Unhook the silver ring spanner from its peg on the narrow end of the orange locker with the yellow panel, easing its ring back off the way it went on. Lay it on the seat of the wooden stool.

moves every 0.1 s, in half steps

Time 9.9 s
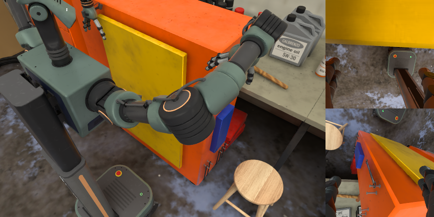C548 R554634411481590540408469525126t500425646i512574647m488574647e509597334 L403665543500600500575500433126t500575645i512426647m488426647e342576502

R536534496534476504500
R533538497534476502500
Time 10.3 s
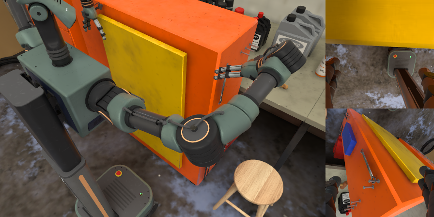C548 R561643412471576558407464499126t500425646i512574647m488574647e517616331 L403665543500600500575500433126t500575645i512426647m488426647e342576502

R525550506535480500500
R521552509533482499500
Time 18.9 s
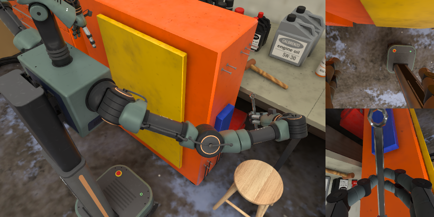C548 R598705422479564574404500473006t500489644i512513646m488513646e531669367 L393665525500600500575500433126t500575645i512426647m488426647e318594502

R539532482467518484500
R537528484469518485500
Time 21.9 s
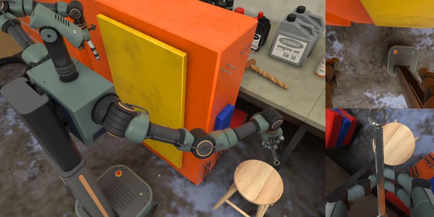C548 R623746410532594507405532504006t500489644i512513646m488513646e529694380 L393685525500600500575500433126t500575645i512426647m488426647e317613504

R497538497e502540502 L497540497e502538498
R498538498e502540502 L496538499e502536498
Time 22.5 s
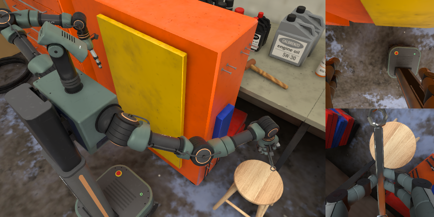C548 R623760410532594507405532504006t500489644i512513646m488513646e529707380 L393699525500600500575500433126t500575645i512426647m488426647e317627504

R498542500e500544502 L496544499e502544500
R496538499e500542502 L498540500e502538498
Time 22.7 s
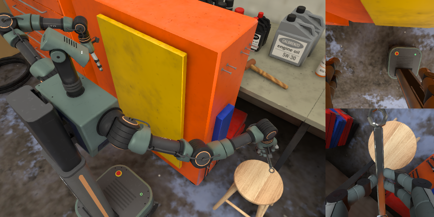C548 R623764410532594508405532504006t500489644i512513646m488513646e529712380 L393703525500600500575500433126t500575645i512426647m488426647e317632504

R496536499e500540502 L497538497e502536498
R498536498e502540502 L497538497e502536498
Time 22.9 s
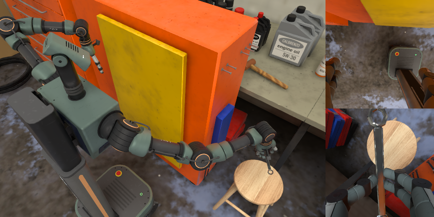C548 R623768410532594507405532504006t500489644i512513646m488513646e529717380 L393707525500600500575500433126t500575645i512426647m488426647e317636504

R498540498e502540502 L496542499e502542502
R498540500e502540502 L498542500e502542502
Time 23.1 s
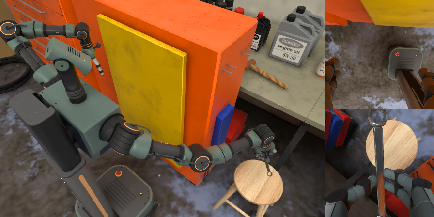C548 R623772410532594507405532504006t500489644i512513646m488513646e529721380 L393711525500600500575500433126t500575645i512426647m488426647e317641504

R498540500t500526486m500474486e500540502 L498542500e502540500
R498536500e502540502 L496540499e502536498
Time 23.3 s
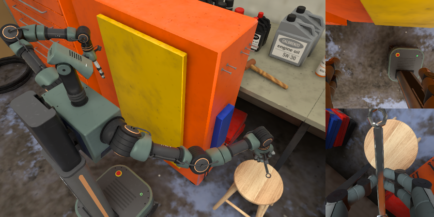C548 R623777410532594507405532504006t500489644i512513646m488513646e529726380 L393716525500600500575500433126t500575645i512426647m488426647e317646504

R498536500e502542502 L496538499e502538498
R498536500e502542502 L496538499e503536497
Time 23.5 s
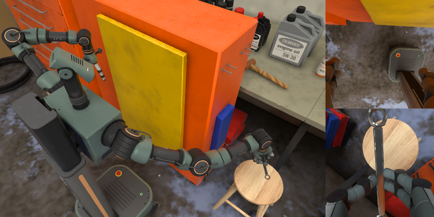C548 R623781410532594507405532504006t500489644i512512646m488512646e529730380 L393720525500600500575500433126t500575645i512426647m488426647e317650504

R498540500e500542502 L498542500e502540498
R498538500e500540502 L498542500e502538500
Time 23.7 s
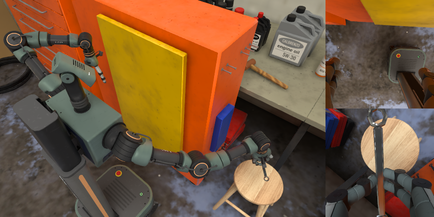C548 R623787410532594507405532504007t500489644i512512646m488512646e529735380 L393726525500600500575500433126t500575645i512426647m488426647e317654504

R498536500e500540502 L496538499e502536500
R498538500e500540502 L497540497e502540500
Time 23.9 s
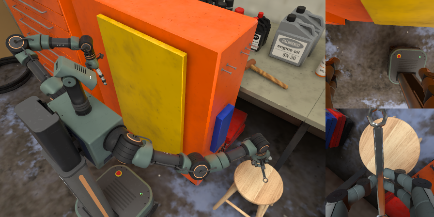C548 R623790410532594507405532504007t500489644i512512646m488512646e529739380 L393729525500600500575500433126t500575645i512426647m488426647e317659504

R498538498e500540502 L498540498e502538498
R498538500e500540502 L498540500e502538500
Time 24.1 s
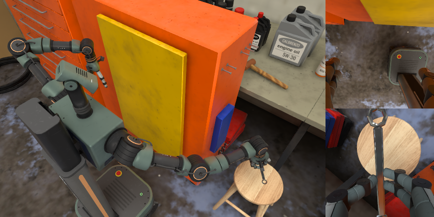C548 R623796410532594507405532504007t500489644i512512646m488512646e529744380 L393735525500600500575500433126t500575645i512426647m488426647e317663504

R498534500e500540502 L498538500e502538498
R498538500e500542502 L496542499e502542500
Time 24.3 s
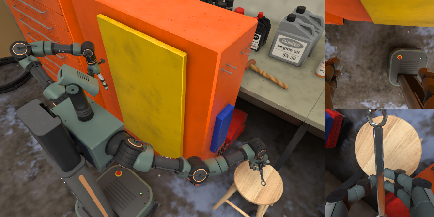C548 R623799410532594507405532504007t500489644i512512646m488512646e529748380 L393738525500600500575500433126t500575645i512426647m488426647e317668504

R498538498e500542502 L496542499e502540500
R498542500e500542502 L498544500e502542500
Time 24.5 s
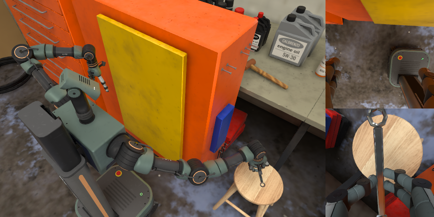C548 R623805410532594507405532504007t500489644i512512646m488512646e529753380 L393744525500600500575500433126t500575645i512426647m488426647e317672504

R498538500e500542502 L498540500e502538498
R498540500e500542502 L498542500e502540500
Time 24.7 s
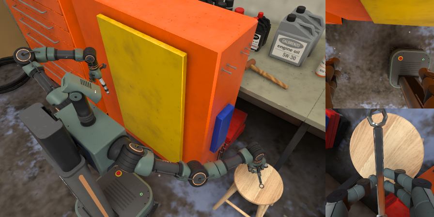C548 R623808410532594507405532504007t500489644i512512646m488512646e529757380 L393748525500600500575500433126t500575645i512426647m488426647e317677504

R498538498e500542500 L496540499e502540500
R498538500e500542502 L496540499e502540498
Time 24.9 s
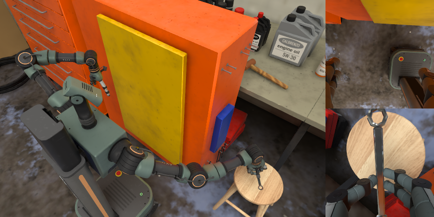C548 R623814410532594507405532504007t500489644i512512646m488512646e529762380 L393753525500600500575500433126t500575645i512426647m488426647e317681504

R498538500e500542502 L498540500e502540498
R498540500e500542502 L498542498e502540500
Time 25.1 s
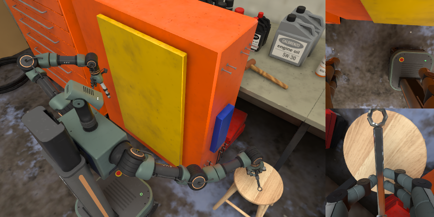C548 R623819410532594507405532504007t500489644i512512646m488512646e529766380 L393758525500600500575500433126t500575645i512426647m488426647e317686504

R498536500e500540502 L498538498e502536498
R498528500e502538500 L498530500e504528493
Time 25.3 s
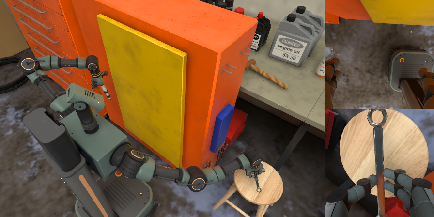C548 R623823410532594507405532504007t500489644i512512646m488512646e529771380 L393762525500600500575500433126t500575645i512426647m488426647e317690504

R498522500e502534500 L498524500e504522491
R498514500e502522500 L498516500e503516495
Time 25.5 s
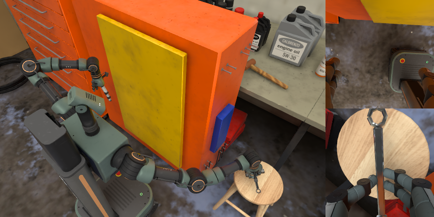C548 R623825410532594507405532504007t500489644i512512646m488512646e529775380 L393764525500600500575500434126t500575645i512426647m488426647e317693503

R498508498e502512502 L496512499e502510498
R498502498
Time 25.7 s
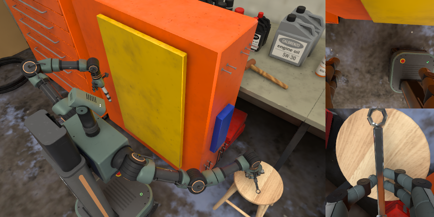C548 R623826410532594507405532504007t500489644i512512646m488512646e529776380 L393765525500600500575500433126t500575645i512426647m488426647e318694502

L498502500
hold
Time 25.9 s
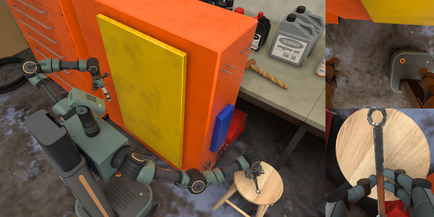C548 R623826410532594507405532504007t500489644i512512646m488512646e529776380 L393765525500600500575500433126t500575645i512426647m488426647e317694502

hold
hold
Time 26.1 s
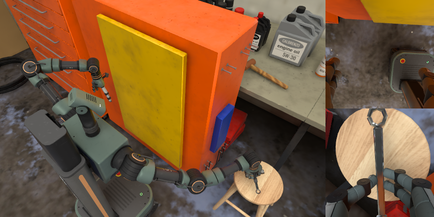C548 R623826410532594507405532504007t500489644i512512646m488512646e529776380 L393765525500600500575500433126t500575645i512426647m488426647e318694502

R498516500
R500538500
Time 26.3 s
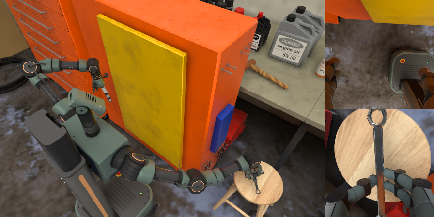C548 R623829410532594507405532504007t500489644i512512646m488512646e529777380 L393765525500600500575500433126t500575645i512426647m488426647e318694502

R500554500
R500560502
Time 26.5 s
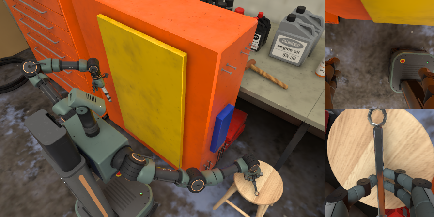C548 R623835410532595507405532504007t500489644i512512646m488512646e528777381 L393765525500600500575500433126t500575645i512426647m488426647e318694502

R498552500
R498542500
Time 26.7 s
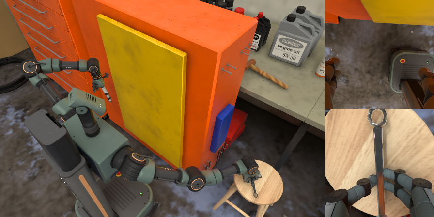C548 R623841410532595507405532504007t500489644i512512646m488512646e528778383 L393765525500600500575500433126t500575645i512426647m488426647e318694502

R498528500
R498518500
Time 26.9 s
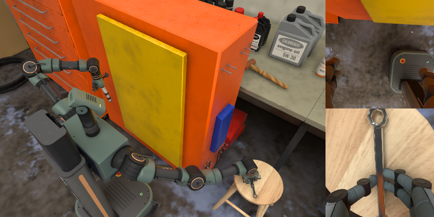C548 R623844410532594508405532504007t500489644i512512646m488512646e528777385 L393765525500600500575500433126t500575645i512426647m488426647e318694502

R498506500
hold
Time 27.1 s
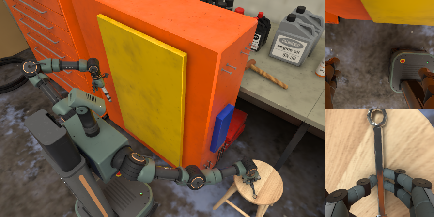C548 R623845410532594507405532504006t500489644i512512646m488512646e528777385 L393765525500600500575500433126t500575645i512426647m488426647e318694502

R498498500
hold
Rt500520490i500480490m500480490
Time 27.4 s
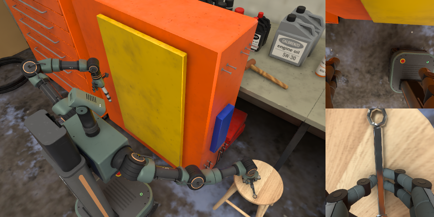C548 R623845410532594507405532504007t500489644i512512646m488512646e528777385 L393765525500600500575500433126t500575645i512426647m488426647e318694502

Rt500507497i500493497m500493497
R498496500t500499500i500501500m500501500
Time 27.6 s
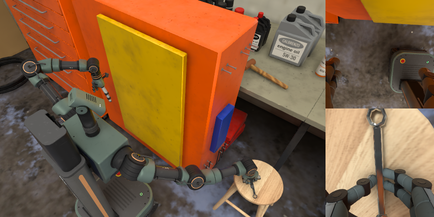C548 R623845410532594507405532504008t500487645i512512646m488513646e528777385 L393765525500600500575500433126t500575645i512426647m488426647e318694502

R498494500t500498500i500502500m500502500
R498492498t500498500i500503500m500503500
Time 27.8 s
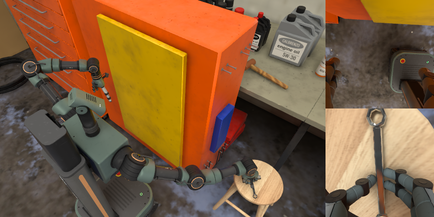C548 R623844410532594507405532504011t500486645i512514646m488514646e528777385 L393765525500600500575500433126t500575645i512426647m488426647e318694502

R498486498t500497500i500504500m500504500
R496478499t500487500i500512500m500512500
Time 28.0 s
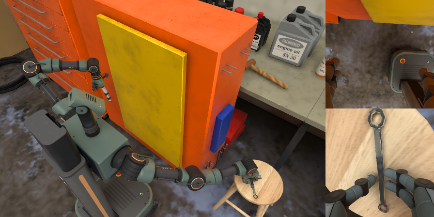C548 R623843410532594508405532504013t500485645i512515646m488516646e528778384 L393765525500600500575500433126t500575645i512426647m488426647e318694502

R496464499t500482500i500517500m500517500
R496450499t500484500
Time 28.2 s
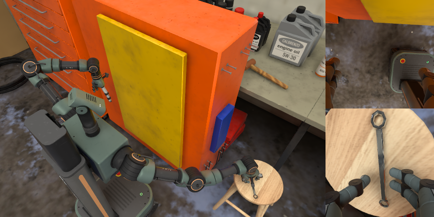C548 R623839410532594507405532504037t500472645i512527646m488527646e528778383 L393765525500600500575500433126t500575645i512426647m488426647e318694502

R495434497i500509500m500509500
R492426498
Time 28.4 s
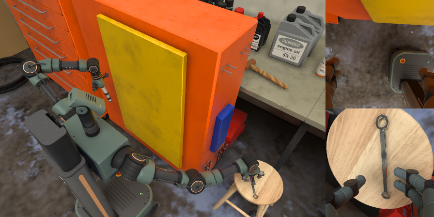C548 R622834410532594507405532504047t500467645i512531646m488531646e528778380 L393765525500600500575500433126t500575645i512426647m488426647e318694502

R492426498
R494436499
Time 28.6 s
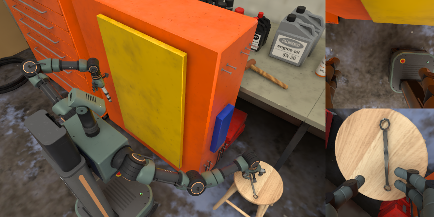C548 R621824410532594507405532504049t500466645i512532646m488532646e528778378 L393765525500600500575500433126t500575645i512426647m488426647e318694502

R496452499
R496466499
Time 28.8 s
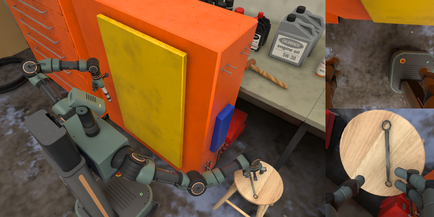C548 R621821410532594507405532504049t500466645i512532646m488532646e529776377 L393765525500600500575500433126t500575645i512426647m488426647e318694502

R496482499
hold
